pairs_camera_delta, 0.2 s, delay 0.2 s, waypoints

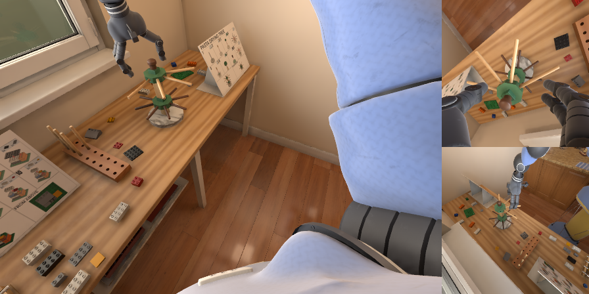R -282 -315 721, 6 43 90, -88 45 -15, 109, tips 0 -67 177, 15 65 178, -15 65 178. Base. Camera 687, 0 -65 -76

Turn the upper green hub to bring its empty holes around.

position x=-10 y=-61 z=+52 rotation rx=-10.8 ry=+8.8 rz=+19.8 grip=+1 thumb thumb_x=+0 thumb_y=+0 thumb_z=+0 index index_x=+0 index_y=+0 index_z=+0 middle middle_x=+0 middle_y=+0 middle_z=+0 | base forward=-1 left=+0 turn_left=+0.0
